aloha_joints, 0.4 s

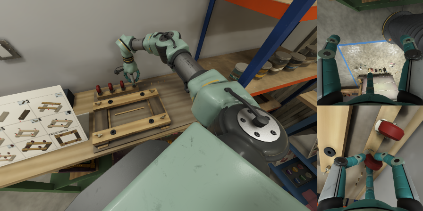R joints 91 30 -113 48 -100 88 -161, 642 -335 89, 0 0 -100, 86 -50 0, 25, tips 0 -20 146, 18 10 147, -19 9 146. L joints -10 121 11 122 -90 88 -81, 347 396 281, 0 0 -100, 0 -100 0, 142, tips 0 82 147, 71 -41 147, -71 -41 147. Torso joints 436. Base. Head -42 52. Camera 82 -50 604, 45 -42 -79, -68 -74 0
[-0.182, 2.107, 0.199, 2.137, -1.568, 1.530, -1.413, 1.00, 0.000, 0.082, 0.147, 0.071, -0.041, 0.147, -0.071, -0.041, 0.147, 1.587, 0.531, -1.964, 0.834, -1.745, 1.540, -2.805, 0.18, 0.000, -0.020, 0.146, 0.018, 0.010, 0.147, -0.019, 0.009, 0.146, 0.436, 0.000, 0.000, 0.000, -0.741, 0.908]

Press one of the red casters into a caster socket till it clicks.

[-0.183, 2.108, 0.200, 2.137, -1.568, 1.530, -1.413, 1.00, 0.000, 0.082, 0.147, 0.071, -0.041, 0.147, -0.071, -0.041, 0.147, 1.623, 0.535, -1.971, 0.844, -1.746, 1.574, -2.816, 0.07, 0.000, -0.010, 0.142, 0.002, 0.003, 0.140, -0.003, 0.003, 0.139, 0.436, 0.000, 0.000, 0.000, -0.741, 0.908]
